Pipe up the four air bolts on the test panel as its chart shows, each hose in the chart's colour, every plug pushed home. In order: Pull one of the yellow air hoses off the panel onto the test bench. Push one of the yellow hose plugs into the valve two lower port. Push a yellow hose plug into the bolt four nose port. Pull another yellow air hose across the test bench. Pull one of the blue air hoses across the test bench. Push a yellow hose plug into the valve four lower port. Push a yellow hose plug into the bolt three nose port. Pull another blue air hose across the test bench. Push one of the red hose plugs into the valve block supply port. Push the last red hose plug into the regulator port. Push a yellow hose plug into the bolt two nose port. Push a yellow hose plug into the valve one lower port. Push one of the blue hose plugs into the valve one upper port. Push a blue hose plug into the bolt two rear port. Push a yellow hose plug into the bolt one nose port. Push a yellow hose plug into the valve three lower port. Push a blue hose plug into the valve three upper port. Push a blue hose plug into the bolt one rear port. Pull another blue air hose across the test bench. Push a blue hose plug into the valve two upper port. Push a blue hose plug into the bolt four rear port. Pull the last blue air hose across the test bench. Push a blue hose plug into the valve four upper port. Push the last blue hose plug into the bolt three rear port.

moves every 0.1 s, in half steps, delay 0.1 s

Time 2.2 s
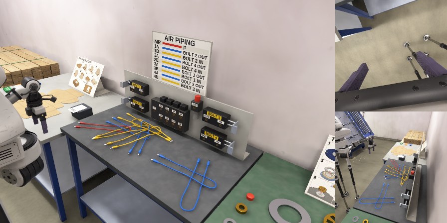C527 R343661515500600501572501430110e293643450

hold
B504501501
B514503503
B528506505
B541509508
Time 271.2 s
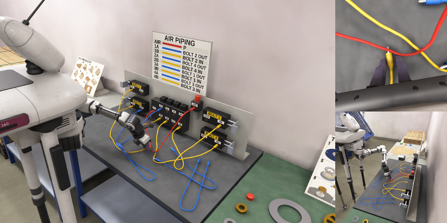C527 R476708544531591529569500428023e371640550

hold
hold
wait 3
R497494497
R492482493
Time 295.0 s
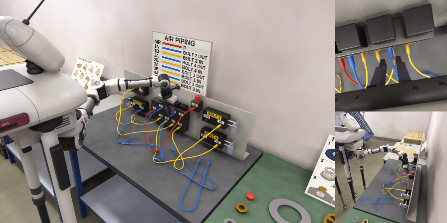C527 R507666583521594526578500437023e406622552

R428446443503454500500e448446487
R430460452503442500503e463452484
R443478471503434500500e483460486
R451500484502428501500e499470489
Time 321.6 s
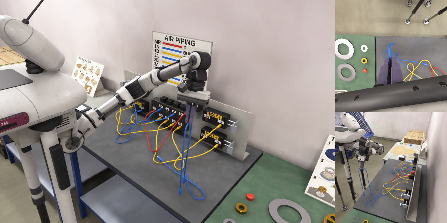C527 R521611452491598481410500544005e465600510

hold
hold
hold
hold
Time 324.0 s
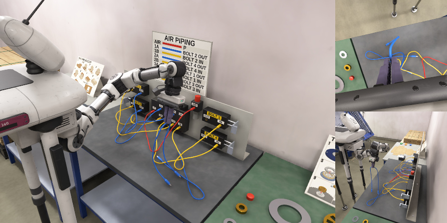C527 R500628481489598486423500564005e440607537

R440528541497500503500e429508533
R435530544e429526536
R432534547499500502500e414514531
R428538552e400504524
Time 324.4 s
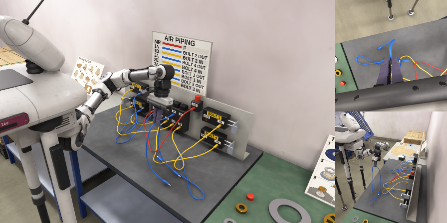C527 R488635490487598485423500564005e424610545

R426540552e397512521
R427548550e396510513
R430558547e400516508
R435568544e402516502
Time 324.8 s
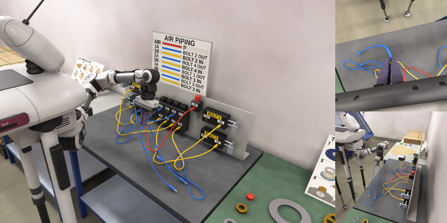C527 R472644501487598484423500564005e402612549

R438574544e405518497
R438578544e412532495
R439580542e419550496
R445582539e425558495
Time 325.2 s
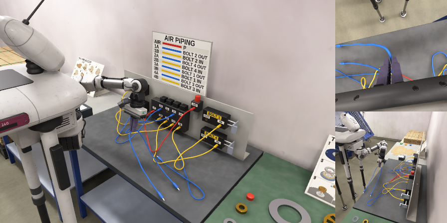C527 R458660511487598484423500564005e381617549

R450584536500500500500e434554490
R457586528e444550488
R462590525e450554488
R465590525e457550486
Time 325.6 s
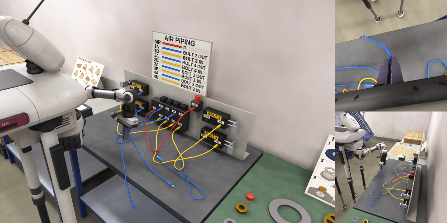C527 R447679519487598484423500564005e366630547

R466590524e461548484
R467586522e461544484
R470580519
R477560517
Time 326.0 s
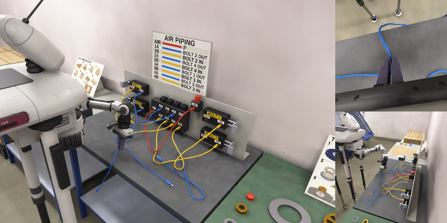C527 R439699524486598484423500564005e357640544

R485538511500500500518
R493520505
hold
hold
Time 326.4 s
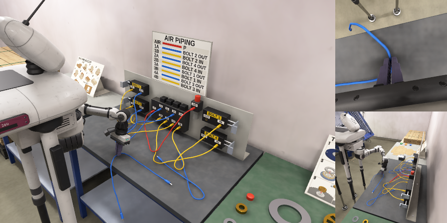C527 R436708526486598484423500564005e353646542

hold
hold
R500498500
R502490501
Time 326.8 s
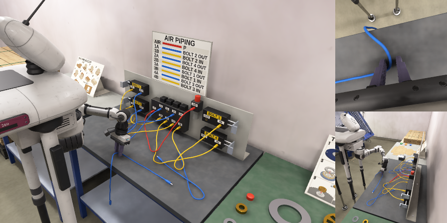C527 R436708526486598484423500564023e354646542

R503480503
R505464507
R506450508e505468504
R508444509
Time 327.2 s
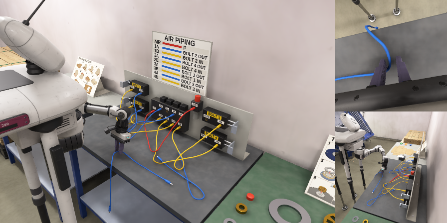C527 R436704527486598484423500564023e354644542

R508446509
R506460508
R503474505
R502486501
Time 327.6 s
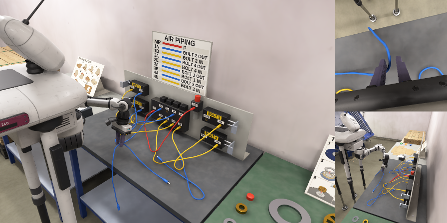C527 R438693529486598484423500564023e355638543

hold
hold
hold
hold
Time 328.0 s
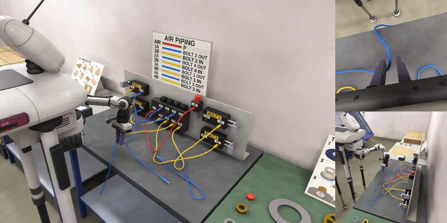C527 R438691529486598484423500564023e356637543

hold
hold
hold
hold
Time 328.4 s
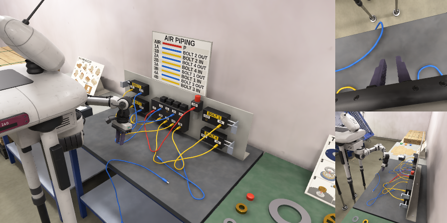C527 R438691529486598484423500564023e356637543

hold
hold
hold
hold
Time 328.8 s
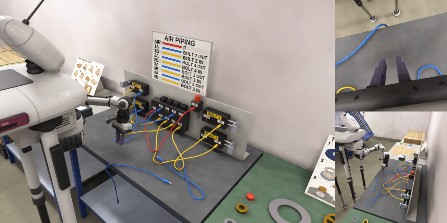C527 R438691529486598484423500564023e356637543

hold
hold
hold
hold
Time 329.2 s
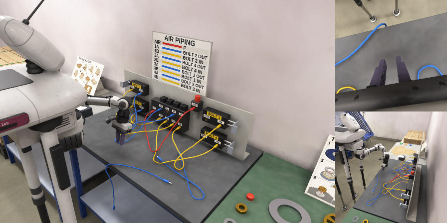C527 R438691529486598484423500564023e356637543

hold
hold
hold
hold
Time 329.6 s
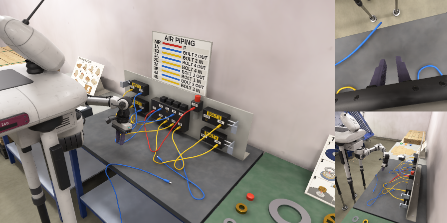C527 R438691529486598484423500564023e356637543

hold
hold
hold
hold
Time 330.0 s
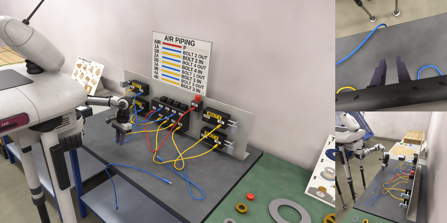C527 R438691529486598484423500564023e356637543

hold
hold
hold
hold
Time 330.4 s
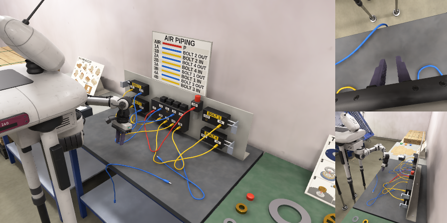C527 R438691529486598484423500564023e356637543

hold
hold
hold
hold
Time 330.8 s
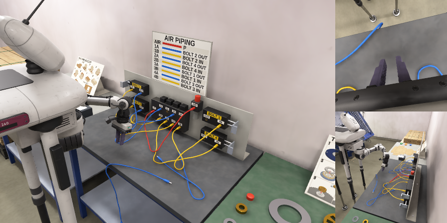C527 R438691529486598484423500564023e356637543

hold
hold
hold
hold
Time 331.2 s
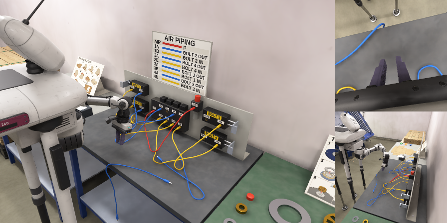C527 R438691529486598484423500564023e356637543

hold
hold
hold
hold
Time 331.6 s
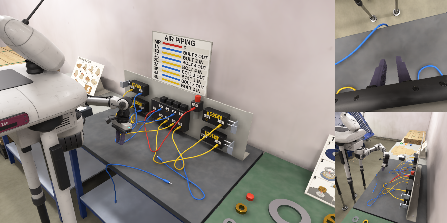C527 R438691529486598484423500564023e356637543

hold
hold
hold
hold
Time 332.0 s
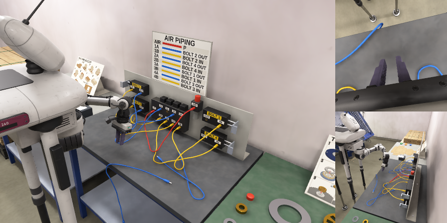C527 R438691529486598484423500564023e356637543

hold
hold
hold
R515494489500490500500
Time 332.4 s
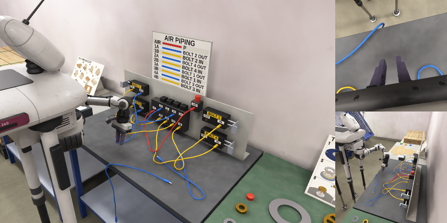C527 R438691529486598484423500564023e356637543

R532488475499476502500e528484514
R559482453495454503500e551482523
R579478436492436503500e567480527
R594482426492428503500e576484529
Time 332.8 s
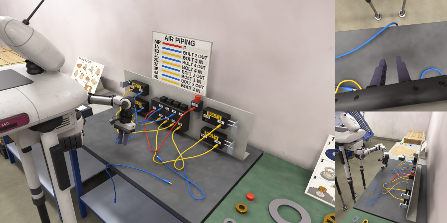C527 R445689523489597480413500548023e362634546

R598490421490422502500e578486523
R602496419489420501500e572488521
R601500421489420498500e572490515
R602500422490420496500e572482512
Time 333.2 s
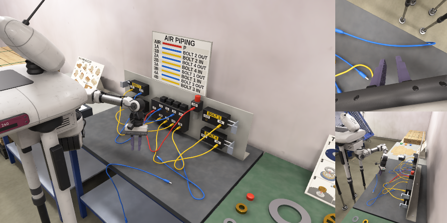C527 R466686507502595470400500494023e379631551

R602502422491420495500e578474507
R601504424492422493500e585466503
R597510425491424492500e595464495
R585520436494438492500
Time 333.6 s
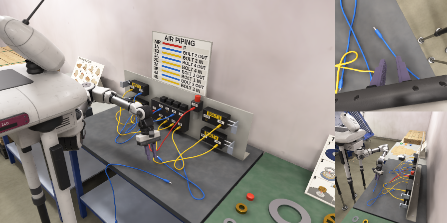C527 R488687490522593471421500439023e397625553

R567532450495454493500
R543534469498474496500
R523528486500490497500
R508516497
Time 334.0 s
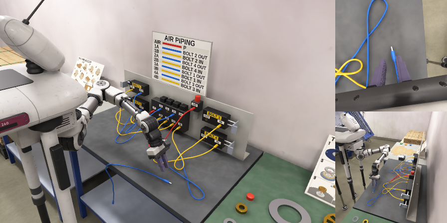C527 R503693478535591478447500415023e417623551

hold
hold
hold
hold
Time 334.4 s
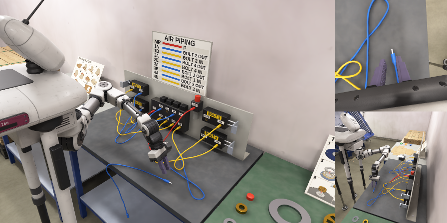C527 R504694478536591478447500415023e417624551

hold
hold
hold
hold
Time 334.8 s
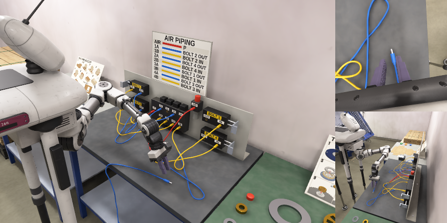C527 R504694478536591478447500415023e417624551

hold
hold
hold
hold
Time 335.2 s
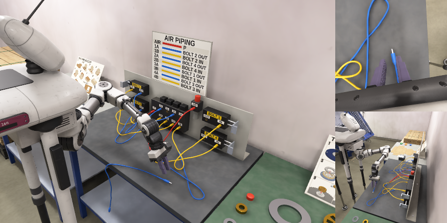C527 R504694478536591478447500415023e417624551

hold
hold
R500512500
R498524499e506506500
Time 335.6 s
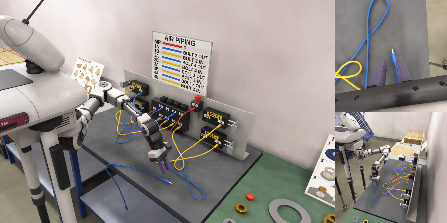C527 R504694478536591478447500415023e417624551

R498542496e510514501
R498552496500498500500e513526501
R501550496e511528502
R505540494
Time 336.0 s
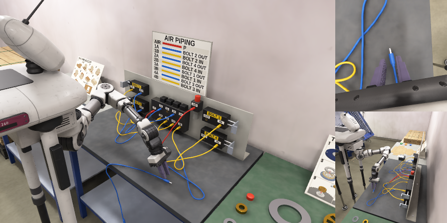C527 R504704477536591478448500415023e419629551

R507526495
R505516497
R501508498
R501506498500500500503
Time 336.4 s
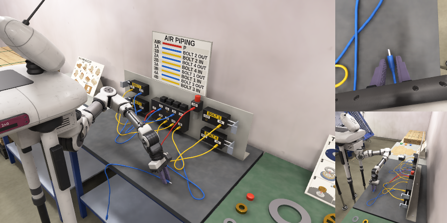C527 R505708477536591478448500415023e421631551

R501506498500500500477
hold
hold
hold
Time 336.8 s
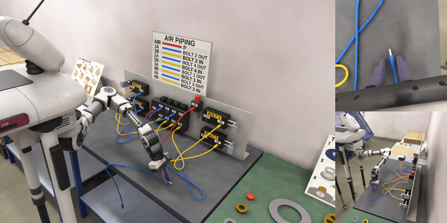C527 R505708477536591478448500415021e421631551

hold
hold
hold
hold
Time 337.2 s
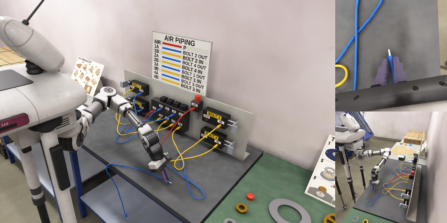C527 R505708477536591478448500414012e421631551

hold
hold
hold
hold
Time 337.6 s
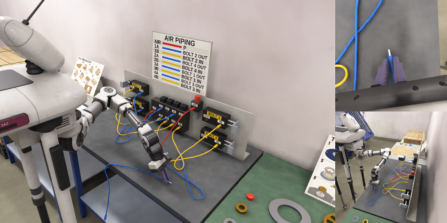C527 R505708477536591478448500414012e421631551

hold
hold
hold
hold
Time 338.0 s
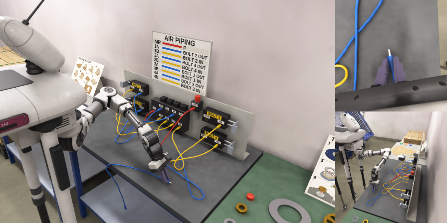C527 R505708477536591478448500414012e421631551

hold
hold
hold
hold
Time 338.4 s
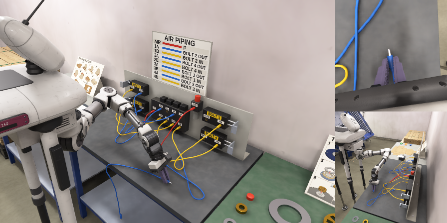C527 R505708477536591478448500414012e421631551

hold
hold
hold
hold
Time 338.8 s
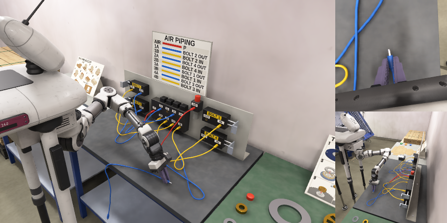C527 R505708477536591478448500414012e421631551

hold
hold
hold
hold
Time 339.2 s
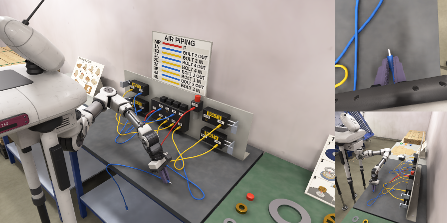C527 R505708477536591478448500414012e421631551

hold
hold
hold
hold
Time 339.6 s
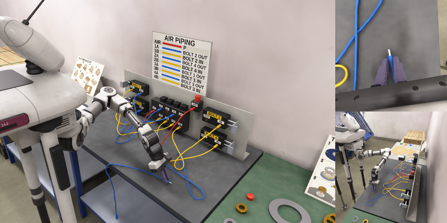C527 R505708477536591478448500414012e421631551

hold
hold
hold
hold
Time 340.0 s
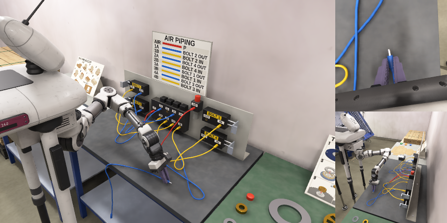C527 R505708477536591478448500414012e421631551

hold
hold
hold
R497496500
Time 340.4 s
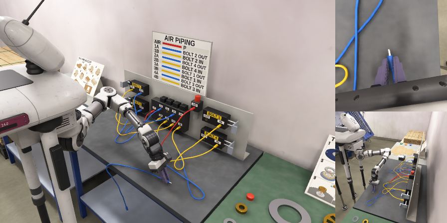C527 R505708477536591478448500414012e421631551

R496484505
R498460511500496500500
R503440518500490500500e483460498
R515424526500484500500e487452494
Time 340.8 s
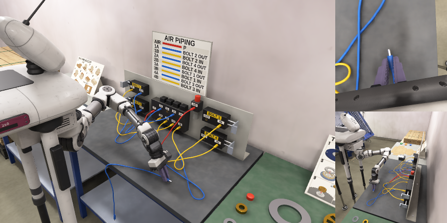C527 R504704478537591479449500414012e419629551

R526416531500480500500e488450492
R533414532500478500500e496454489
R535412530500476500500e499454489
R536412532500476500500e501454487
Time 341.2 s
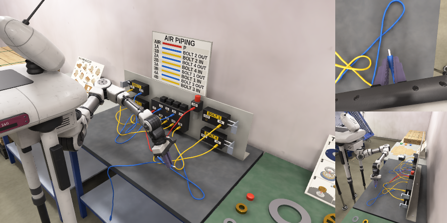C527 R509687484539591484462500408012e416618550

R535412533500476500500e503462487
R535412533500476500500e508486494
R532416536500476500500e510492495
R523424547500476500500e498486496
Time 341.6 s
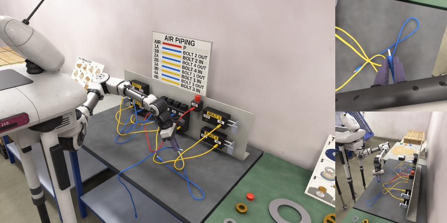C527 R516667491542591491479500402012e417611547

R514432560501476498500e496504502
R505444573500478500500e483510507
R497454585500478500500
R493454590502478501500
